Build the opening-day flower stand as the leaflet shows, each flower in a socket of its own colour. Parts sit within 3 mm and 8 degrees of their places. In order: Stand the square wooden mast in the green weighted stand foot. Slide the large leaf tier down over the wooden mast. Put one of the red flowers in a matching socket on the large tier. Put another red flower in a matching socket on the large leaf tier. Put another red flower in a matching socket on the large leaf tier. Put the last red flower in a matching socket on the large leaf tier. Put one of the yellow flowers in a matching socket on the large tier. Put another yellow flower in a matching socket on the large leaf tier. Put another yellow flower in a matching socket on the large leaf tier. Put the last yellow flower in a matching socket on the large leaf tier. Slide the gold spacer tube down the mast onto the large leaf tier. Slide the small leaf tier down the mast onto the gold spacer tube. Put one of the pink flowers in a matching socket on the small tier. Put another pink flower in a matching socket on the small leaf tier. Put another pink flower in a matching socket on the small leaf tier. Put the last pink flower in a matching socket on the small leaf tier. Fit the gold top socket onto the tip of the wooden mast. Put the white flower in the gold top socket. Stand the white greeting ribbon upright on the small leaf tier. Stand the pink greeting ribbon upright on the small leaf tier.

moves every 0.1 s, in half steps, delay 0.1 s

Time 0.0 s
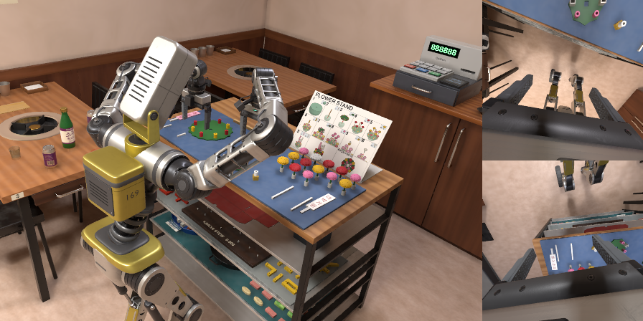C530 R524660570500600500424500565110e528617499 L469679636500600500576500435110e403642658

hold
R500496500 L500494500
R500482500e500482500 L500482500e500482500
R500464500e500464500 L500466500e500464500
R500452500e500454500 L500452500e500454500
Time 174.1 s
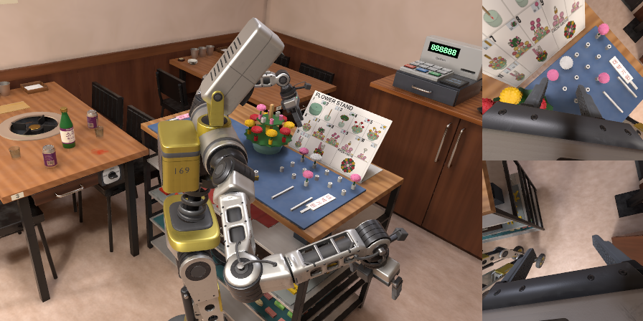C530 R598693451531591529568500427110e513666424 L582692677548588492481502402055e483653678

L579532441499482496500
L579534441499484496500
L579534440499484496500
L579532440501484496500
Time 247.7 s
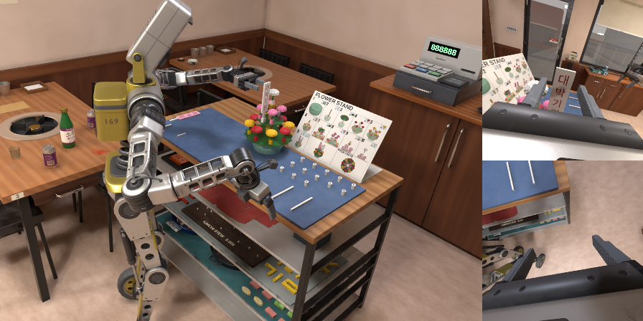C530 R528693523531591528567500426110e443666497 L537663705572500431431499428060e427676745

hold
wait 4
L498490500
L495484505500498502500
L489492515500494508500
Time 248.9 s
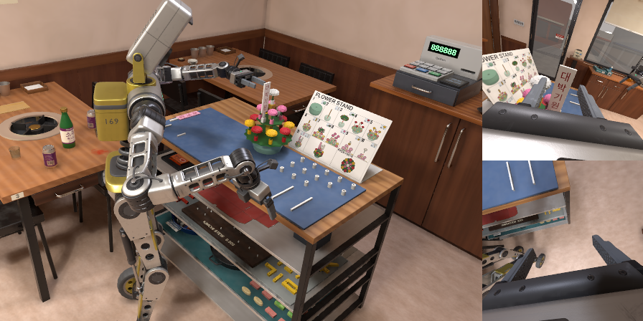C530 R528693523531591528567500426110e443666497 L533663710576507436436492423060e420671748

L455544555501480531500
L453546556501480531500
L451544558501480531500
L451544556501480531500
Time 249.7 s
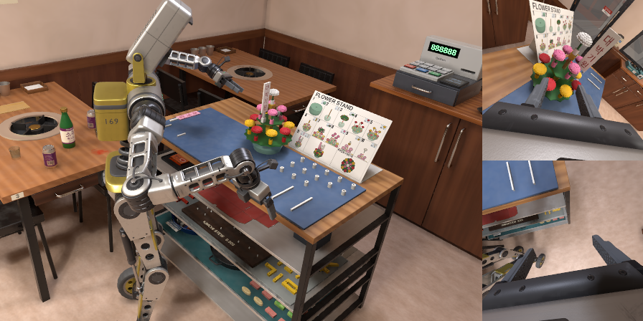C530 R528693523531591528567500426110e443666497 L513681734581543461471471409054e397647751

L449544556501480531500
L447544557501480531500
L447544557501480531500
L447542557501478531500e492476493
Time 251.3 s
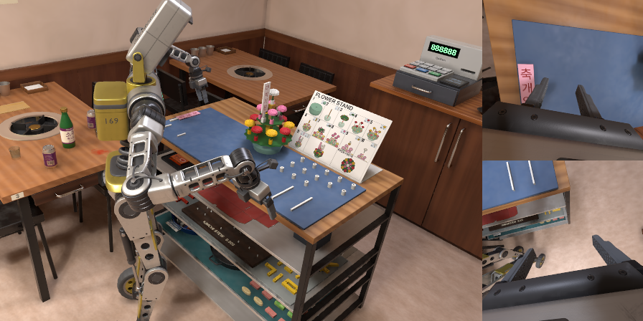C530 R528693523531591528567500426110e443666497 L467717781526597498554484417054e398632749

L448536551500482529500
L456536542501484524500
L464536533502486520500
L476532520501492512500
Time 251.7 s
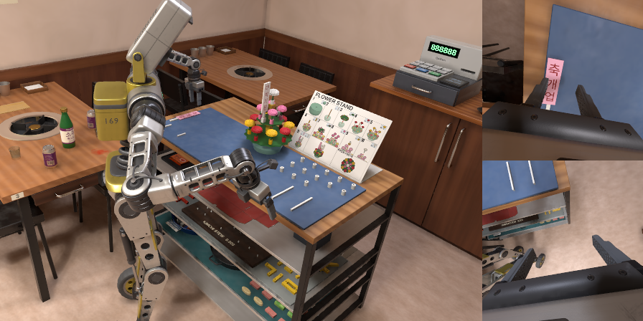C530 R528693523531591528567500426110e443666497 L456725792506600500566496425054e399644751

L490526508
L500512502500500502500
hold
hold
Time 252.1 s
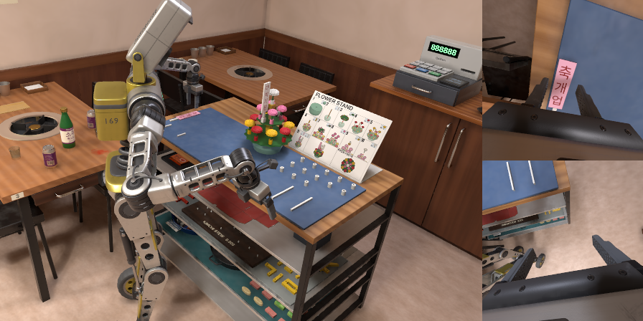C530 R528693523531591528567500426110e443666497 L453730795500600500569500428054e398658751

hold
hold
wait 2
L500490500
L502478498
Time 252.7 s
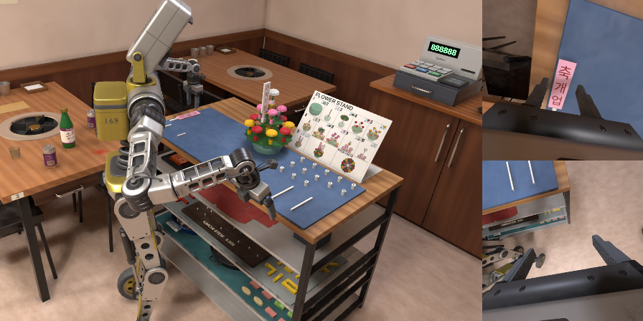C530 R528693523531591528567500426110e443666497 L453730795500600500569500428054e398658751

L507458486e508412507
L512444471e513382501
L521440446502500500500e508388492
L526448425e499412486
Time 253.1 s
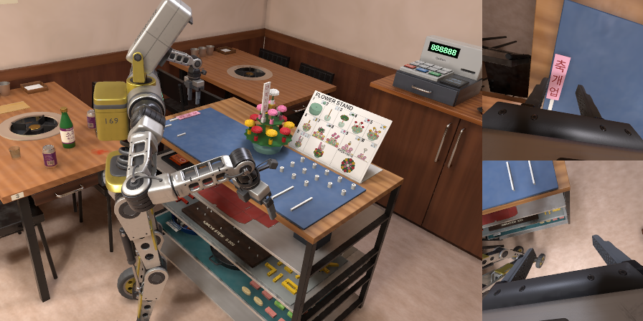C530 R528693523531591528567500426110e443666497 L455721790499600501569501428054e400643751

L529458408e499432486
L534464402e501450487
L536466402e504462489
L536464402e508468490
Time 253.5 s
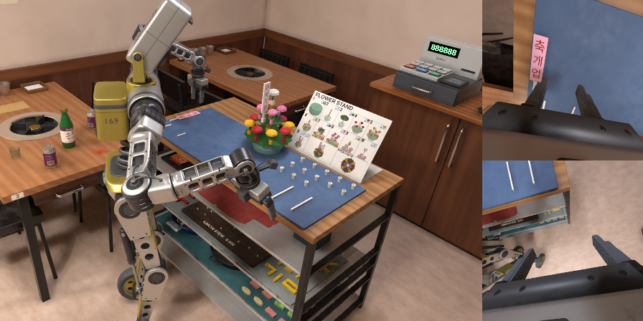C530 R528693523531591528567500426110e443666497 L461712771500600502569501428054e400627748

L536464402e512472491
L536466402e517476492
L536466402498500500500e523476493
L536466404e531472491
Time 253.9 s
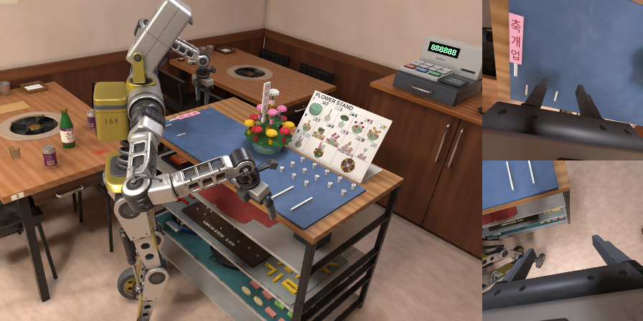C530 R528693523531591528567500426110e443666497 L469705750500600502569501428054e402620746

L536466404e538466487
L536466402e545462482
L536466404e550458477
L533468411
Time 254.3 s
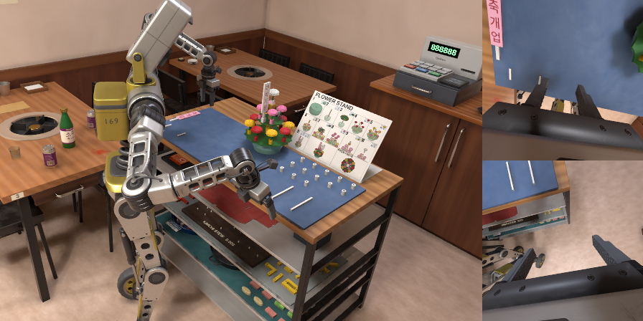C530 R528693523531591528567500426110e443666497 L476697729499600501570501428054e411613743

L529476426
L522488444498500498500
L513504466
L507514484
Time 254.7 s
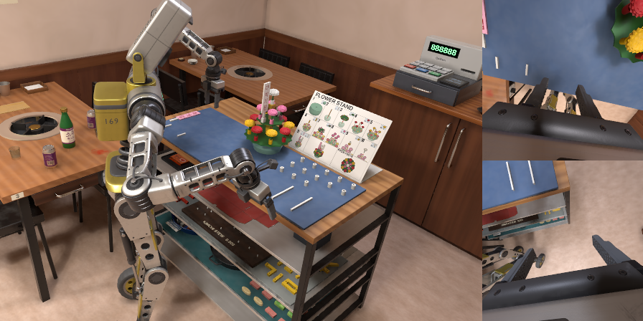C530 R528693523531591528567500426110e443666497 L481693715500600501570501428054e421606738

L503512495
hold
hold
hold
B500500498
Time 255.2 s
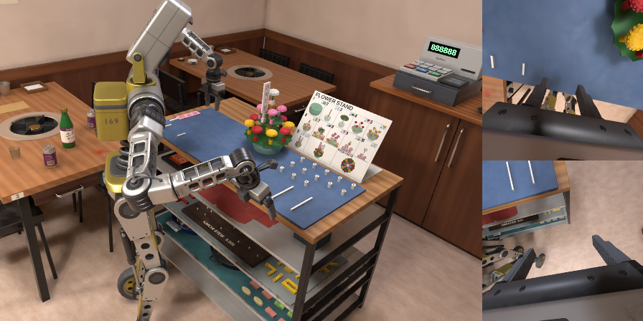C530 R528693523531591528567500426110e443666497 L482695714500600501570501428054e423606737

B500500492
B500500483
B500500474
R500500498 L502500498 B500500465
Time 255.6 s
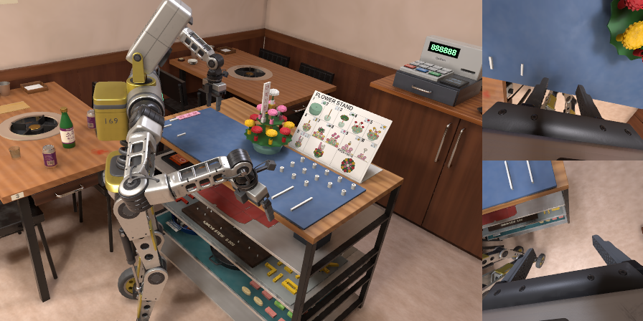C530 R525693521532591528565500424110e440666496 L484695712500600500568500426054e426606737

B500500457
R498500498 B500500449
B500500442
B500500436
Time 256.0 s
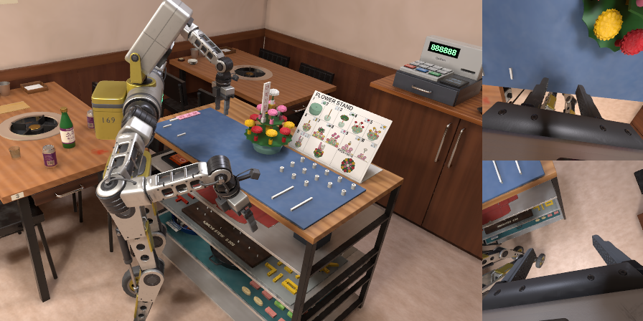C530 R512693507535591524556500417110e424666494 L495695702500600500558501419054e440606734

R500500498 B500500431
L502500500 B500500426
B500500422
B500500419
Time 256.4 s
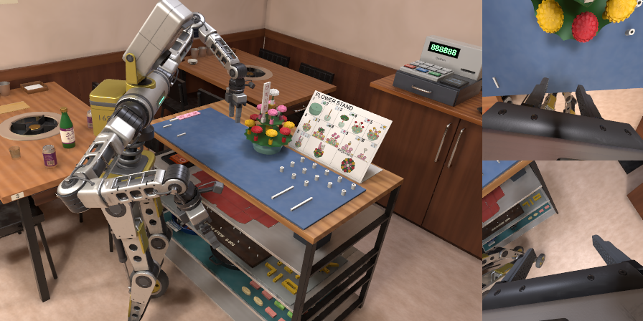C530 R487693489539591516538500407110e398667494 L509695684500600501541501409054e463606726

B500500417
B500500416
B500500416
B500500417
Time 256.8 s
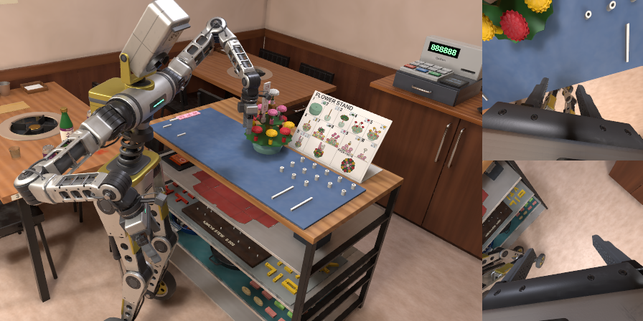C530 R452693474542591506514500401110e368667501 L522695658500600501517501401054e487606710

B500500420
B500500423
B500500427
B500500432
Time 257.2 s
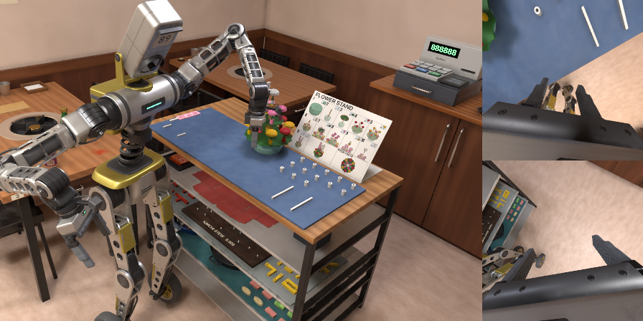C530 R416693469542591496490500400110e340667515 L527695630500600501493501400054e506606689

B500500438
B500500444
B500500451
R502500500 L500500502 B500500459
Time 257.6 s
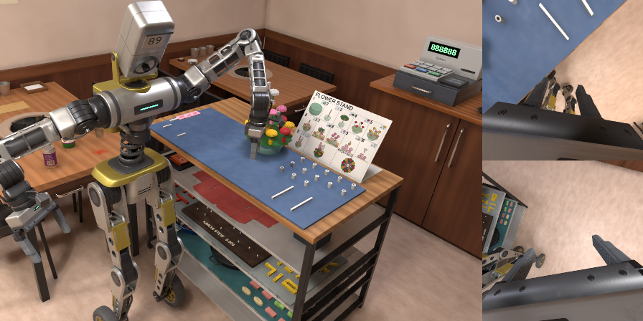C530 R388693470541591488472500404110e322667530 L527695608500600501475501403054e517606670

B500500467
B500500476
R502500500 B500500485
L500500502 B499500494
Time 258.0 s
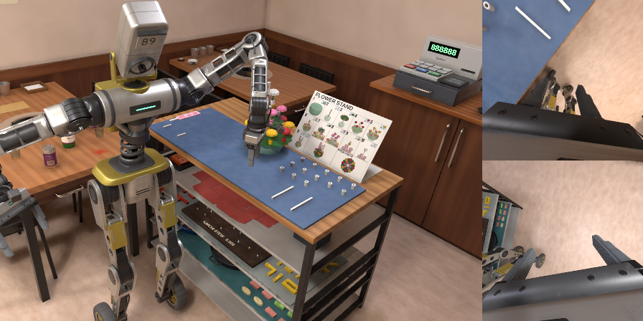C530 R373693473539591484462500408110e313666539 L525695596500600501465501406054e522606659

R502500500 B491500499
B477500500
B467500499
B469500499
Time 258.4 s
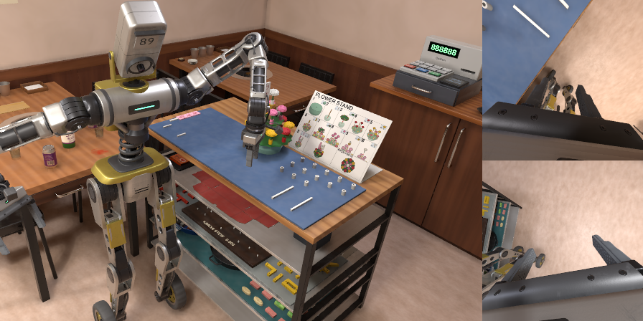C530 R369693476539591484461500408110e310666543 L523696598500600501464501407054e520606662

B483500500
B496500503
B502500511
B502500521
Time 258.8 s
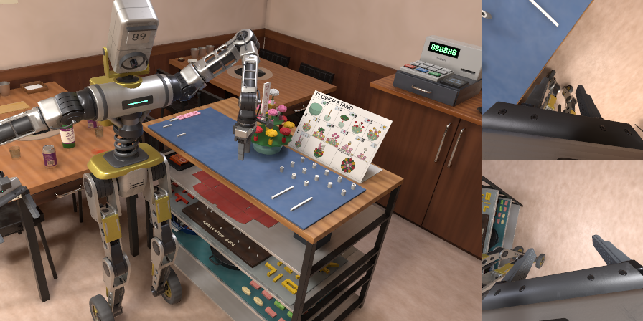C530 R363693484539591483461500408110e304666550 L517695606501600500464500407054e514606669

R501498504 B501500531
B500500539
L500500502 B499500548
R502500500 B499500556
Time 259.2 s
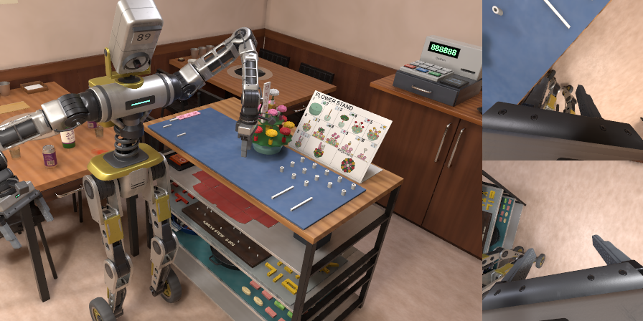C530 R377693481540591487469500405110e312666541 L519695615500600500472500404054e511606677

B500500563
R502500500 B500500568
B500500573
B500500577
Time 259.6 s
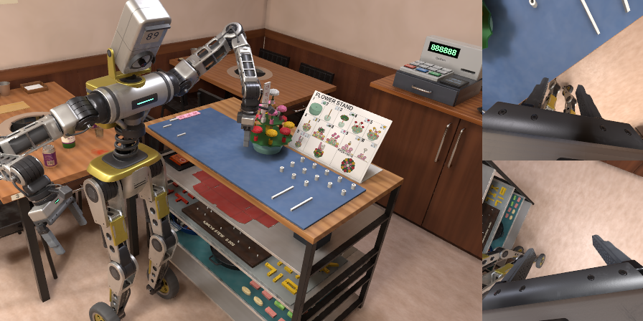C530 R405693478542591494487500401110e330666526 L520695636500600500490500401054e500606697

L500500502 B500500581
B500500583
B500500583
R500500500 B500500582
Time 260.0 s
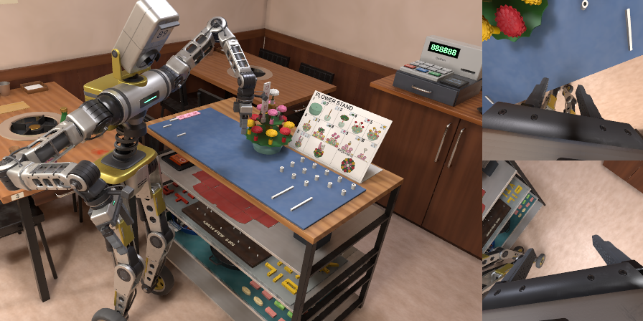C530 R440693483542591504510500401110e356666512 L515695664500600500513500401054e482606718

B500500580
B500500578
B500500574
B500500569
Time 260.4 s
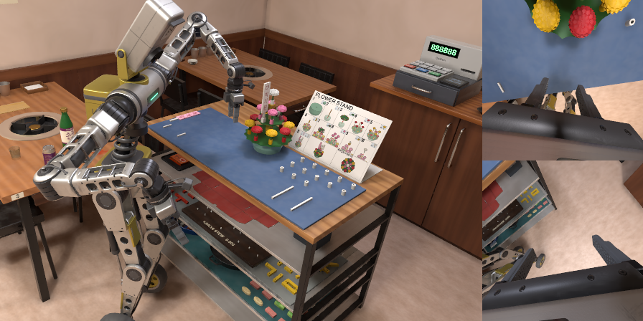C530 R474693496540591514534500406110e386666504 L504695690500600500537500407054e459606734

B500500563
B500500556
L500500498 B500500548
R498500498 B500500540
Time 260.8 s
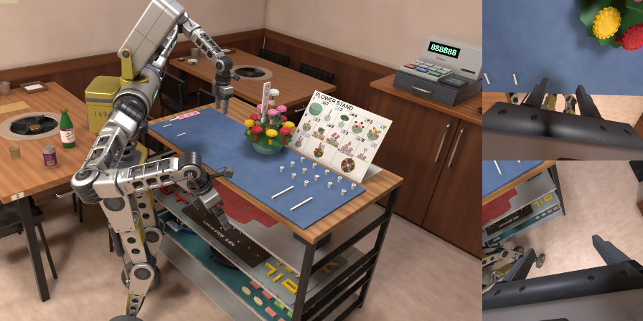C530 R499693512536591522551500414110e410666503 L491695708500600500554500416054e438606743

B500500531
L502500500 B500500522
B500500512
R500500498 L502500498
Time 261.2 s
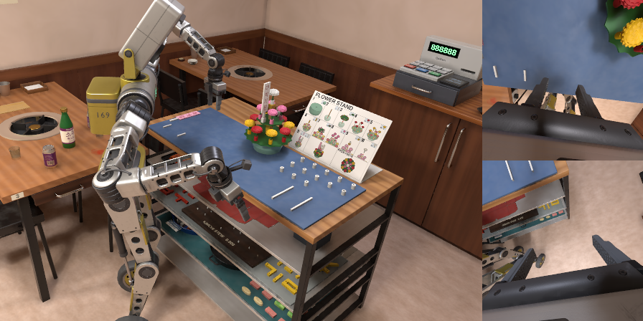C530 R510693522534591525559500419110e422666504 L483695716500600500562500421054e427606745

hold
hold
hold
hold
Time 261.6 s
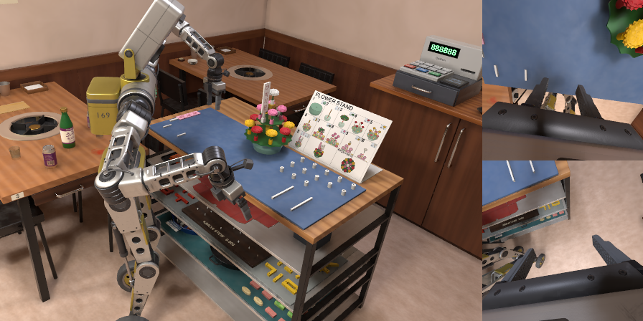C530 R510693522534591525560500420110e423666504 L483695716500600500562500422054e427606745

L500490500
L498478502
L493468516
L488468531
L479492554500498500500
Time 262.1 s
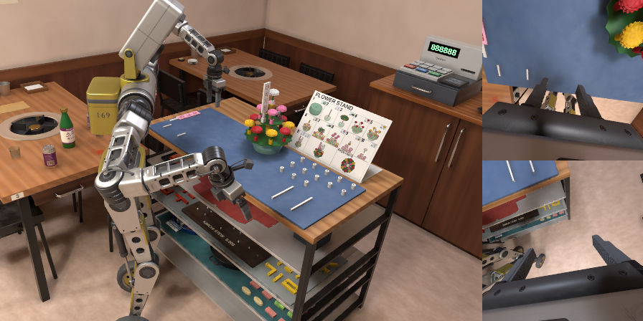C530 R510693522534591525560500420110e423666504 L482691717500600501562501422054e424606746

L473520574
L468540587500498500500
L467548591500498500500e449548530
L465552594500496502500e454544523
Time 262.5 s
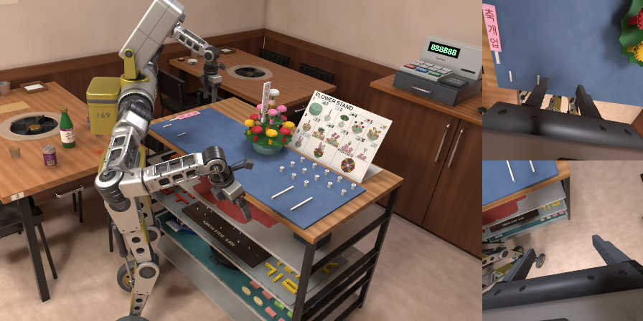C530 R510693522534591525560500420110e423666504 L477694732500600500563500422054e413613752

L465550594e460530513
L464550596502498500500e467522507
L464550596502498500500e474514504
L464552594e484512503
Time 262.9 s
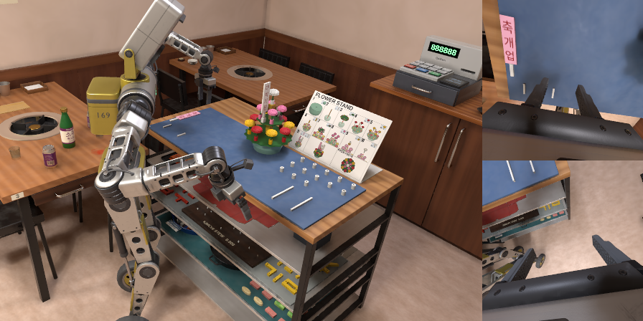C530 R510693522534591525560500420110e423666504 L470704751500600500565500424054e404621756

L466550596502496502500e491518506
L466548596
L465550594502498500500
L465550594502498500500
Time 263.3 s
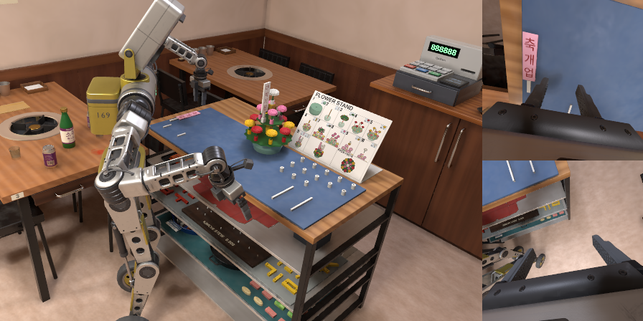C530 R510693522534591525560500420110e423666504 L463715771500600500566500425054e401625757

L467548591
L470546578500498500500
L477544561
L487536536502498500500
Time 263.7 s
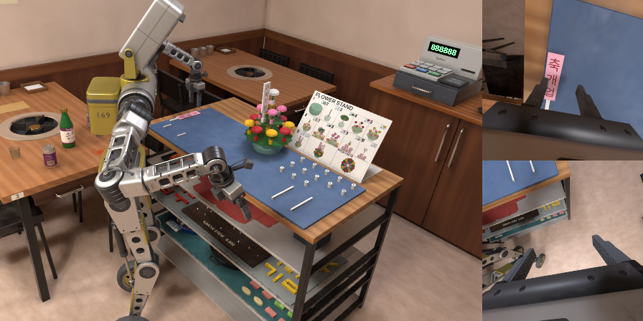C530 R510693522534591525560500420110e423666504 L455726790500600500567500426054e401634760

L495528515
L499514504
hold
hold
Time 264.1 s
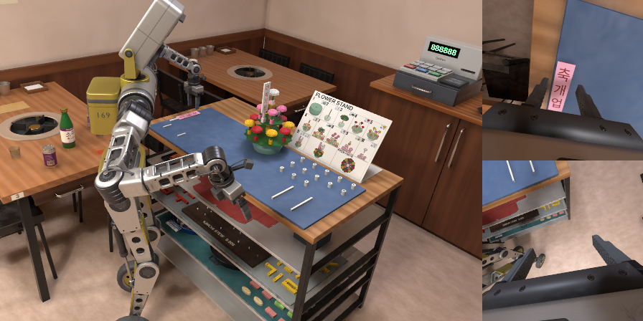C530 R510693522534591525560500420110e423666504 L454732795500600500568500426054e402640761

hold
hold
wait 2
L504510501
L507522505498498500500
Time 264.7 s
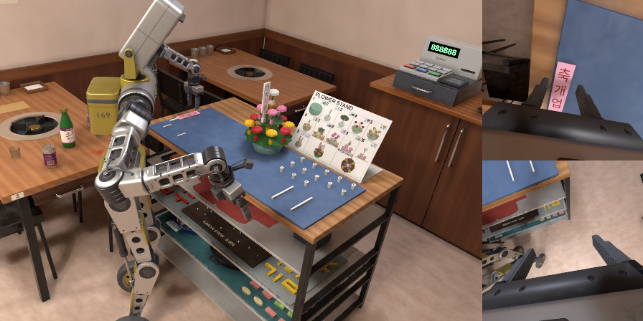C530 R510693522534591525560500420110e423666504 L454732795500600501568500426054e402639761

L507540505
L505548503
L504542501
L502528502
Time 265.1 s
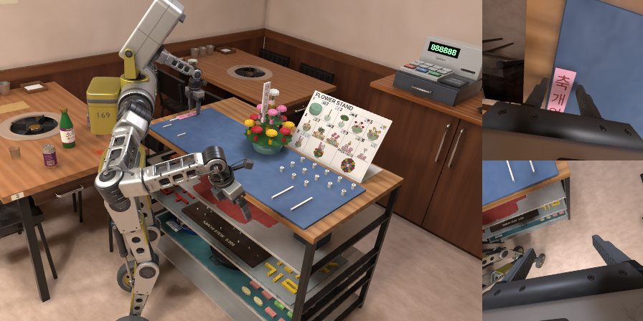C530 R510693522534591525560500420110e423666504 L455740796500600499568500427054e403648761

L500514500
L500504500
hold
L500500500500500500477
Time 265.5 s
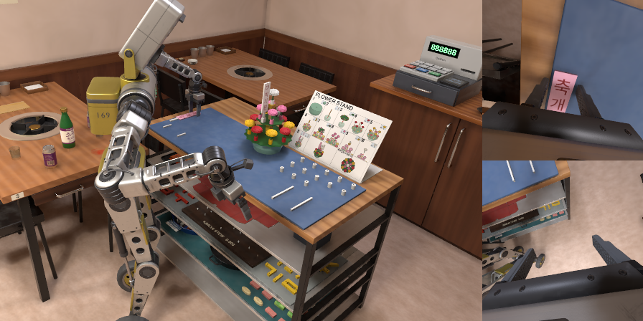C530 R510693522534591525560500420110e423666504 L455742796500600500568500427054e403651761

hold
hold
hold
L500500500500500500490
L500492500
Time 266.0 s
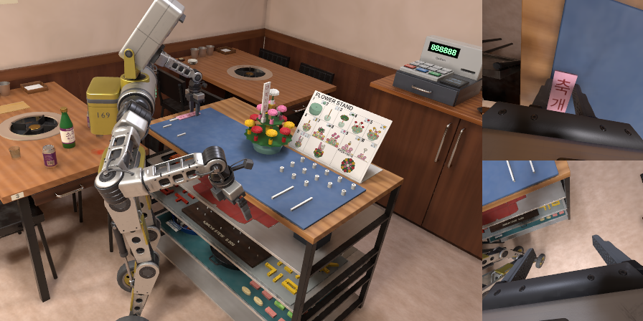C530 R510693522534591525560500420110e423666504 L455742796500600500568500427039e403651761

L502480500
L513462493501504496500
L530448485500506492500
L551440472500512484500
